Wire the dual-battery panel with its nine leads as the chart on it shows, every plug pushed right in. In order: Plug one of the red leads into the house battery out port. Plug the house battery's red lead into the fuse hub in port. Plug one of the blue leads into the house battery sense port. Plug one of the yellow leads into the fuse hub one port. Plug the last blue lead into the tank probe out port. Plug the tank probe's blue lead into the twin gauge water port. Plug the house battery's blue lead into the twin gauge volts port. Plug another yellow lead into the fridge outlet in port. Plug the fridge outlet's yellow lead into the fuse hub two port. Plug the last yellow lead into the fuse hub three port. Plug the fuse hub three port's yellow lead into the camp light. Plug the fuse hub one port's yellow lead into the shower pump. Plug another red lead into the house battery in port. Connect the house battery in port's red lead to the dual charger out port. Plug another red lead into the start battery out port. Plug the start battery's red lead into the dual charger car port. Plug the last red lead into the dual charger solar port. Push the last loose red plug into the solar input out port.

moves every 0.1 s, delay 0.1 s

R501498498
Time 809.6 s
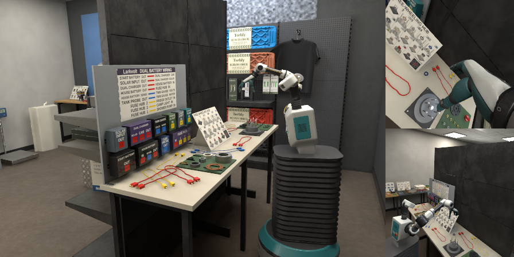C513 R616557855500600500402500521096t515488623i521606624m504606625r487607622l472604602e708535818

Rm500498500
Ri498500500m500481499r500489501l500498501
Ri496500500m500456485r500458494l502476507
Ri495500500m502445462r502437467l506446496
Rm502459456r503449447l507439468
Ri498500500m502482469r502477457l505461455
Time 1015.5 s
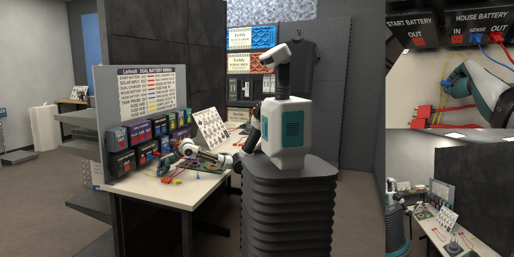C513 R455650624462578450429510569004t515534625i516561626m506544574r490540566l479539560e568636623

Rt502519493i503482493m500500497r500500497l500500497
Rt503525490i504477491l501500497
Ri504478491m500500497r500500497
Rm500500497r500500497l501501498
R501494499t505524490m500500497l500500498
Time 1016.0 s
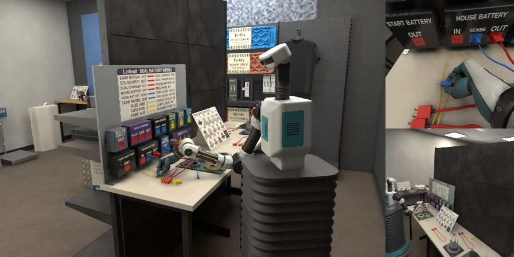C513 R455650624462578450429510569001t513536624i519558625m506544571r490540563l479539557e568636623

R501490499t506524490m500500497r500500497l500500498
R501485499t507524490m500500497r500500497l500500498
R501482499
R501481499500500499500m500500497r500501497l500501498
R501482499
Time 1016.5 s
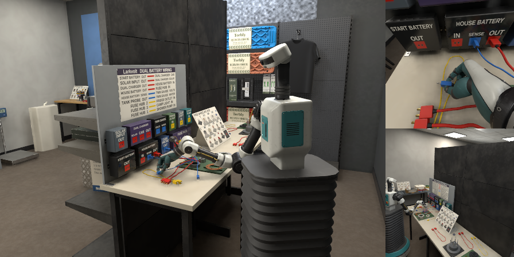C513 R455646624462578450429510569001t514536624i517558625m506544567r490540559l479540554e566635624

R500487499m500500497l500501498
hold
Rt507524490m500501498r500501499l500501499
hold
hold
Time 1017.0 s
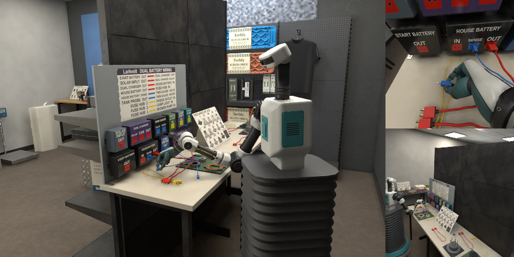C513 R454641623463578450429510569001t514536624i517558625m507545563r490541557l478541551e564634624

Rr499502499
hold
R502499499
hold
R501499499
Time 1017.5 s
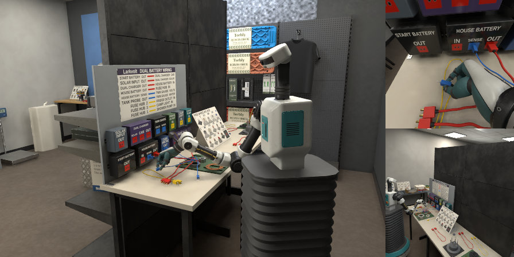C513 R454641623463578450429510569001t517535624i517558625m507545562r490543556l478542551e564634624

hold
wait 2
R501490499
R502481500
R503468501501500501500
R505459502502501500500
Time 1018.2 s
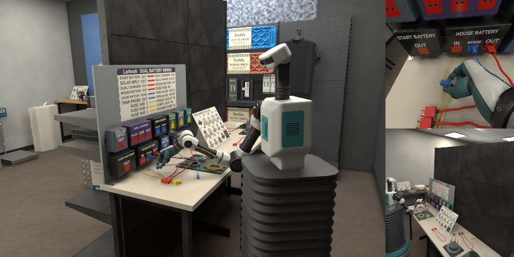C513 R455637624463578450429510569001t517535624i517558625m507545562r490543556l478542551e564634625

R509449505504504500500
R513443508505507500500
R516438512505511502500
R516439516504513503500t502524490
R515441522503516504500
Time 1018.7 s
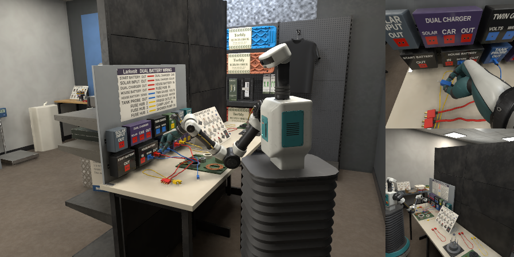C513 R459612628456580460437504577001t517535624i517558625m507545562r490543556l478542551e556629627

R513446528502520504500
R510457537501524503500
R506471543500526502500
R503485549499528501500
R501495551499528500500
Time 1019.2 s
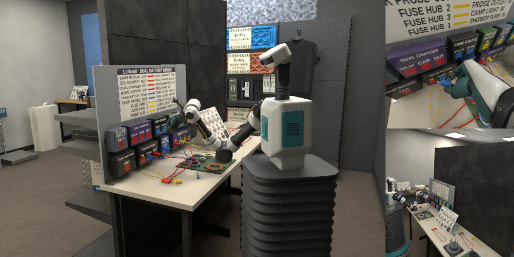C513 R463592646441579480468500595001t516535624i517558625m507545562r490543556l478542551e546621631

R501502553499529499500
R502506554500529498500
R503510556501529498500
R504512556501528499500
R506513553502525500500
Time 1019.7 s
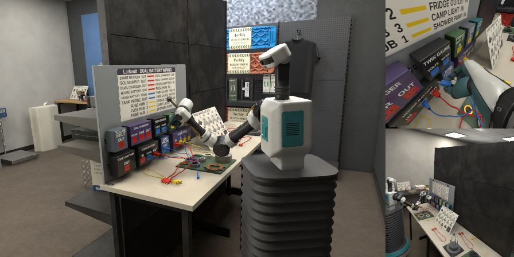C513 R463595674440580508516502599001t516535624i517558625m507545562r490543556l478542551e543615638

R507512545502521500500
R506509534502516500500
R505505523502511500500
R503502511501506500500
hold
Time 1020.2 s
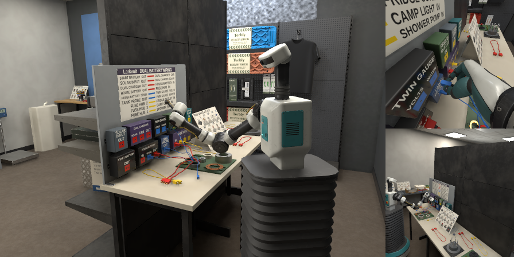C513 R465601694446580527543499590001t516535624i517558625m507545562r490543556l478542551e543611643

hold
R501498499
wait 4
R500498500500501500500
R498498500500502499500
R496497501499503498500t504524490
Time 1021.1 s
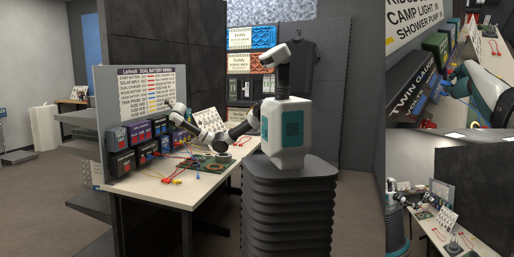C513 R465601695446580528545499589001t516535624i517558625m507545562r490543556l478542551e543610643

R495497501499503498500
R497497501
R498498501
R499498501
R499498500
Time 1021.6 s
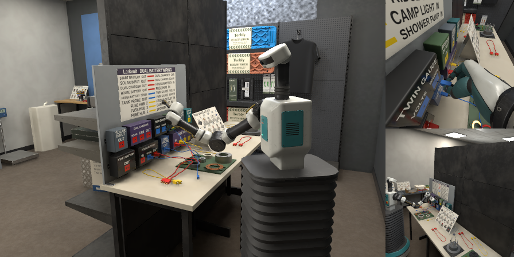C513 R463601695449581529548499588001t516535624i517558625m507545562r490543556l478542551e539608641

R499498500
R499498500
R499498500
R499498500
R499498500
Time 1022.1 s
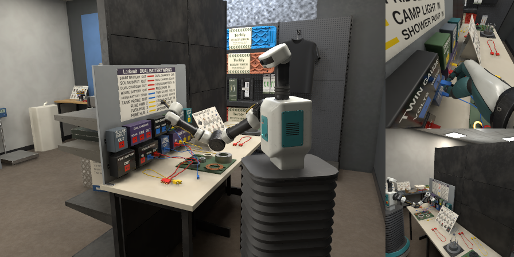C513 R462601696449581529548499588001t516535624i517558625m507545562r490543556l478542551e538607641

hold
hold
hold
hold
hold
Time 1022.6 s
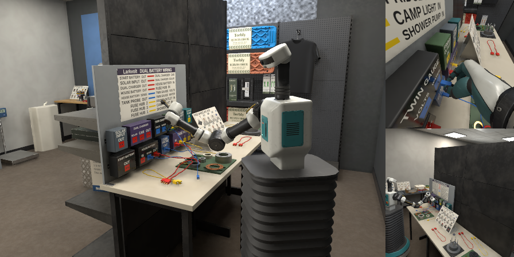C513 R461601696449581529548499588001t516535624i517558625m507545562r490543556l478542551e538607640

R499498500501500501500t505528488i504476489
R498498500501500502500t505530486i504474487
R497499500i505473487
R496500500t506531486
R496499501t506530486
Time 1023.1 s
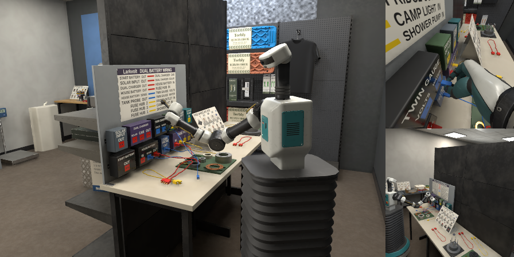C513 R461601696448580529548499588001t515536624i516558625m507545562r490543556l478542551e538607640

R497497501
R497495500
R496495499
R494497498
R494499498
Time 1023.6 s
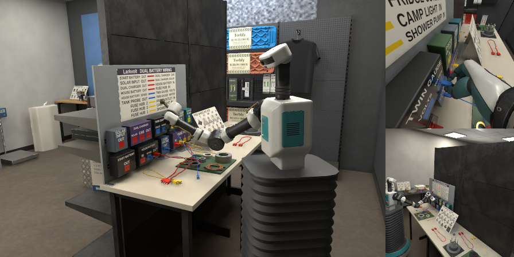C513 R460600697448580529548499588001t515536624i516559625m507545562r490543556l478542551e537606640

R494500499
R494501501
R494500502
R493498503
hold
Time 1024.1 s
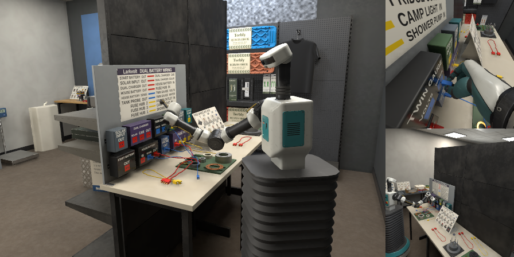C513 R459600697448580530549499587001t514537624i516559625m507545562r490543556l478542551e536606639

R493498500
Rt506529487i506471486
hold
R494499500
hold
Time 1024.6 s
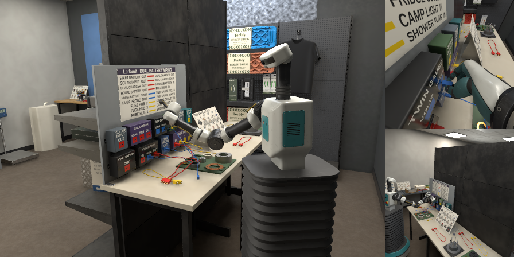C513 R459600697448580530549499587000t512537624i516559625m507545562r490543556l478542551e535605639

hold
R493499499
R492500498
R492501499
R492502500
R493501501
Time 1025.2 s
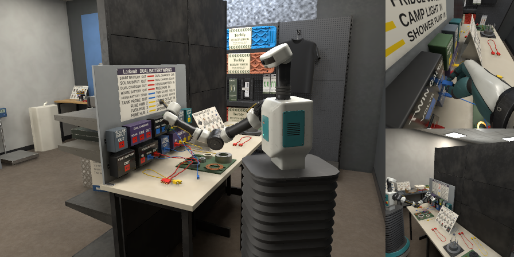C513 R459600697448580530549499587000t512537624i516560625m507545562r490543556l478542551e535605639

R493499502
R495497500
R495496499
R495497499
R495499499
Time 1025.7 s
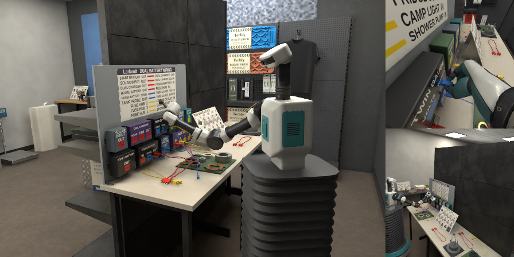C513 R458601697448580530549499587000t512537624i516560625m507545562r490543556l478542551e535605639

hold
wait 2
R499499499t504515495i503484495
R502499499t500501500i500499500
R503499500t500498500i500502500
R503499499t499496500i499504500
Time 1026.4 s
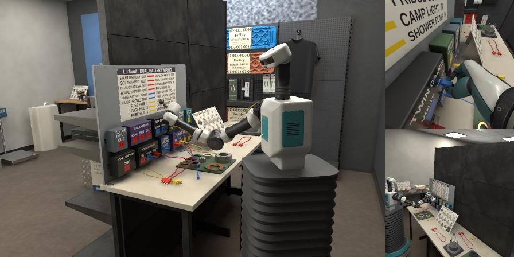C513 R458601697448580530548499588002t513535624i516561626m507545562r490543556l478542551e536606639

Rt500491499i499508499m500500502r500499502l500499501
Rt502490500i500508500m500497504r501497503l501498505
Rt502493500i500504500m500499505r500498506l500499503
Rt502498500m500499508r500499504l501499505
Rt501500501i500499500l501499504
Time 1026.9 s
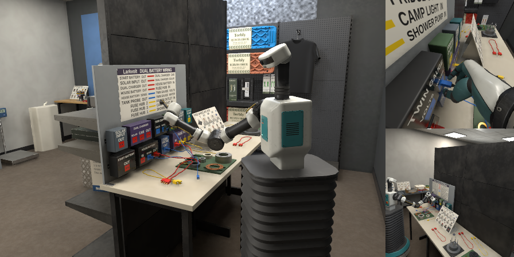C513 R459601697448580529548499588016t514525624i515569625m507543567r490540560l478540555e537606640

Ri500499500m500500502r500500502
Rm500500502r500500502l500499502
R504496497m500500502r500500502l500500502
R510494494r500500502
R516489491m499500502r500500502
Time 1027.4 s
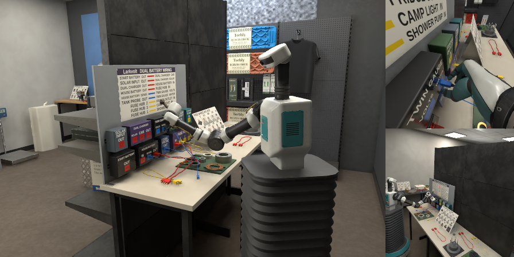C513 R459601697448580529548499588015t515526625i515568626m507543573r490540564l478539559e537606640

R520482489499500500500r500500502
R521477488
R521475488
R514477489501496500500
R502479490503489501500
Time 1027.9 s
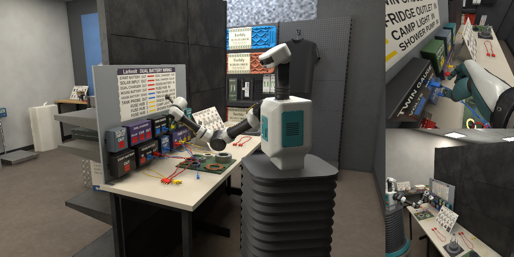C513 R469592692447580529548500588015t515526625i515568626m506543574r490540566l478539560e540608643

R491484487502480501500
R484489481498474501500
R483493475494471499500
R485497471492470497500
R488499469491470496500
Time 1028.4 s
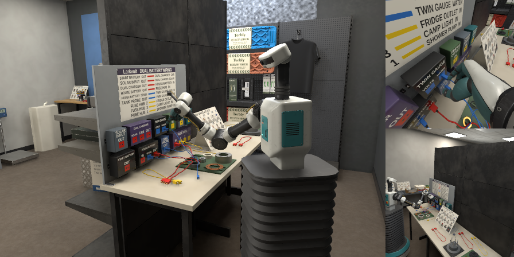C513 R463587683441580505513503599015t515526625i515568626m506543574r490540566l478539560e543607647

R490500466490470496500
R492500465489470495500
R495500463489470495500
R498500462488470495500
R502499461488471495500
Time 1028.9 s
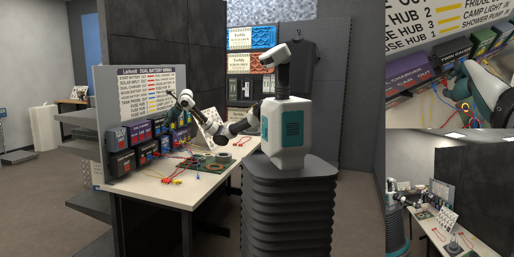C513 R459588665455582465465520591015t515526625i515568626m506543574r490540566l478539560e545603654

R504498462488473495500
R506497465489476496500
R507497472491481497500
R507497479493486498500
R505497487495491499500
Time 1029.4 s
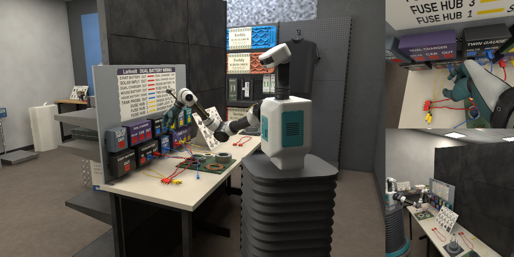C513 R462588648481576438435537566015t515526625i515568626m506543574r490540566l478539560e547599659

hold
R501498497
hold
hold
B500500499
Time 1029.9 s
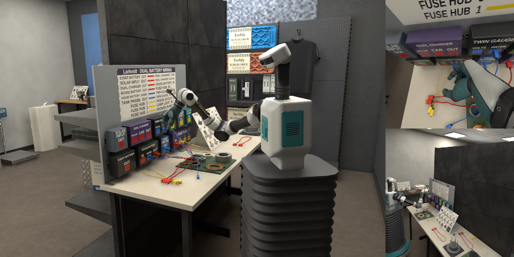C513 R463588646485574434431540561015t515526625i515568626m506543574r490540566l478539560e548598660

B500497490
B500493474
B500488456
B499485443
B499483436
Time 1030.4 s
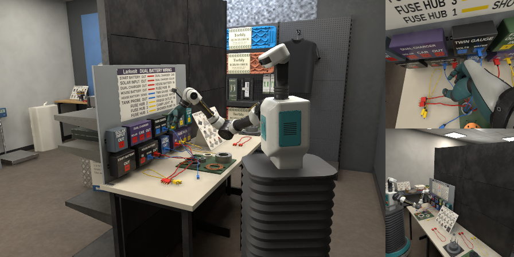C513 R471588661479574436437540567015t515526625i515568626m506543574r490540566l478539560e555597666

B499483438
R501497497 B499485446
B499490460
B500495477
hold
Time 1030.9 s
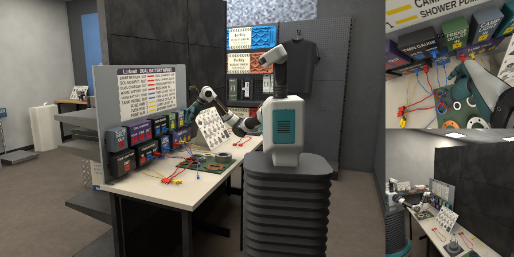C513 R494588692467574441451540578015t515526625i515568626m506543574r490540566l478539560e578598681

hold
hold
hold
hold
hold
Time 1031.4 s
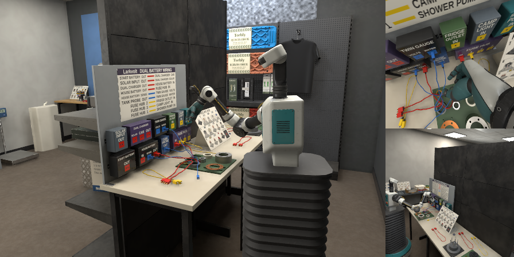C513 R494588692467574441451540578015t515526625i515568626m506543574r490540566l478539560e580598682

hold
hold
R500499492501496500500
R499501485502492500500
R499504474503486501500
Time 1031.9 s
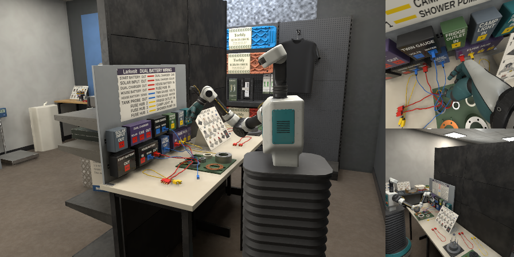C513 R494588691469574441449539576015t515526625i515568626m506543574r490540566l478539560e579598682

R498507465503481502500
R499509456504476503500
R499511450505472503500
R501513445505470504500
R502514444504470506500
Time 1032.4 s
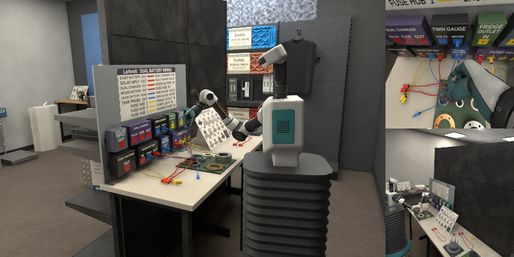C513 R495593672488578438423532555015t515526625i515568626m506543574r490540566l478539560e577603678

R504518443503470508500
R505523444501471510500
R507533447500474510500
R509542450498478510500
R512548457497484510500
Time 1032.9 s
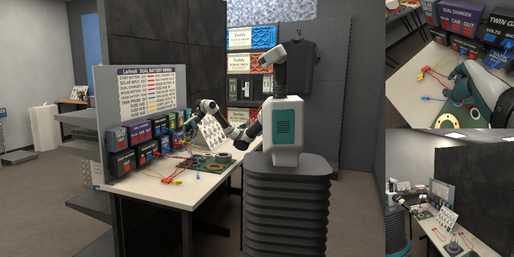C513 R498606646506579440403518514015t515526625i515568626m506543574r490540566l478539560e578615668

R515550463496489510500
R517548470497493509500
R518542476498496507500
R514530484499499505500
R511521488499500504500
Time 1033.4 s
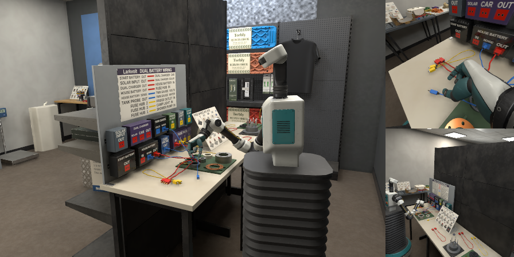C513 R505628631504577437400504498015t515526625i515568626m506543574r490540566l478539560e596630657

R506511493500500502500
hold
hold
hold
hold
hold
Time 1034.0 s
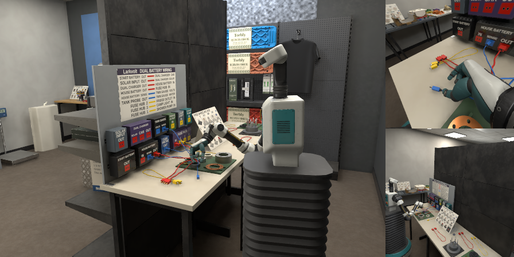C513 R507633629502577436400501498015t515526625i515568626m506543574r490540566l478539560e602632654

R500505491
R500512482501500501500
R500517476
R501517476501499501500
R501517477
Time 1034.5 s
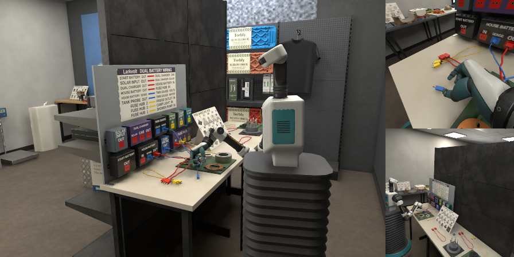C513 R507638622502578437400501498015t515526625i515568626m506543574r490540566l478539560e601637644

R501518479
R500518486501500501500
R500517493
R500515498
R500512499
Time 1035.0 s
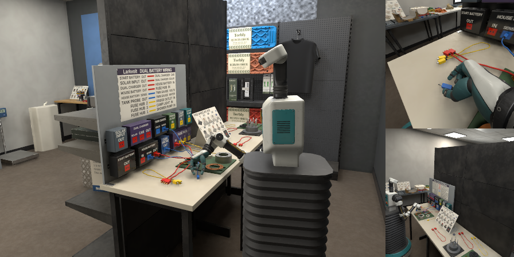C513 R508647616501578438400499497015t515526625i515568626m506543574r490540566l478539560e602641628

R500508499
R500504499500500500500
R500502499
hold
hold
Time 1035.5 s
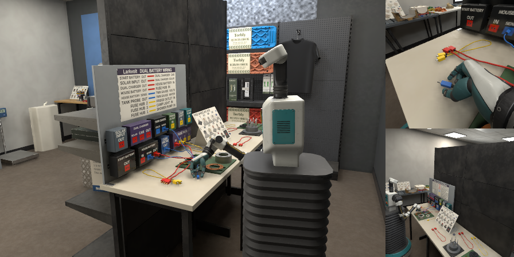C513 R508650616501578437400499497015t516526625i515568626m506543574r490540566l478539560e603642627

R500499499500500499500t499506500i500495500
R500498499
R500498499500500499500t499507500i500494500
Rt499506500i500494500
Rt500506500i501494500
Rt500506500i501494500
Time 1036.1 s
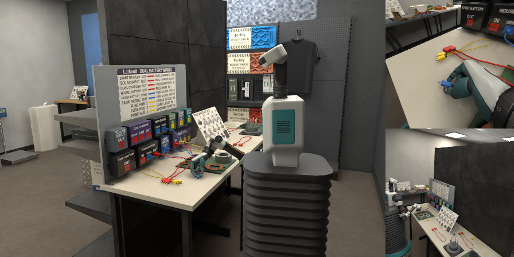C513 R508650616503578437400501497004t515533625i516561626m506543574r490540566l478539560e603642628

Rt500506498i500495498
Rt501514495i502486495m500500498r500500498l501500498
Rt502523490i504478490m501500497r500500497
Rt503525489i505476489l501500497
Ri503475489m500500497r500500497
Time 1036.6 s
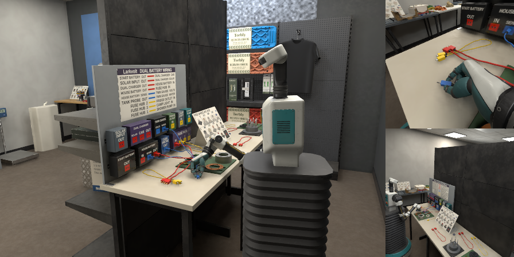C513 R508650616502578437400501497000t515537624i520559626m506543572r490540564l479539558e603642628

R500498499t503521492i500479491m500500497r500500497l501500497
R500495499m500500497
R500491499m500500497r500500497l500500498
R500486499t504521492m500500497l500500498
R500483499
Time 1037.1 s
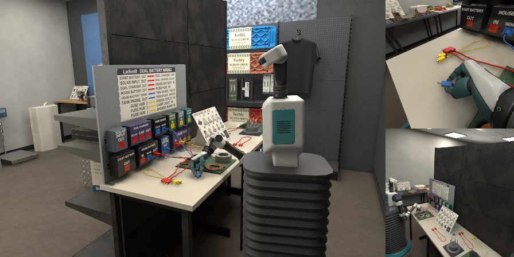C513 R508648616502578437400501497000t513536624i516559625m507543568r490540560l479539555e602642628

R500481499t503518494i503482494m500500497r500501498l500501498
R500483499t502512496i502488496m500500497r500501498l500501498
R500488499
Rm500501498r500501499l500501499
Rl500501499
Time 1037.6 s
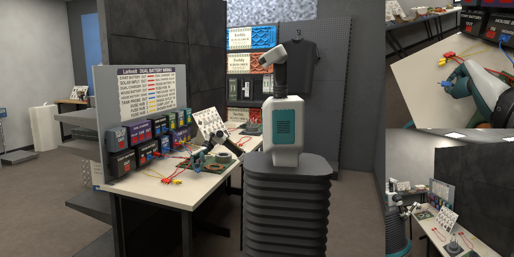C513 R508641616502578437400501497001t513535624i516559626m507544564r490541557l479540552e600641630

hold
Ri502488496r499501499
R500494499
R501487499
R498477499
R494468500499501499500
R485459502497504499500
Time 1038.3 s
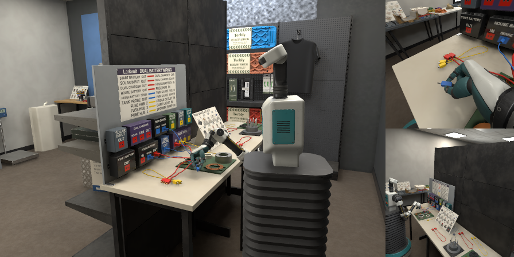C513 R508637616502578437400501497001t513535624i516559626m507545563r490542556l478541551e598641631

R477453506496507498500
R471449509495510498500
R469447512496513497500
R470448515495516497500
R471448518495519498500
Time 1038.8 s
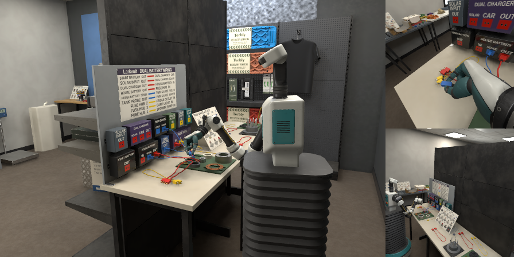C513 R496615619497574433401505510001t513536624i516559626m507545563r490542556l478541551e579635635

R472455522494522497500r500501500
R474463524493524495500t503513496i502487495
R475474526492525493500t503514496i502486495
R476482527492526493500t503517495i503483494
R478490527492525492500t503520493i503481493
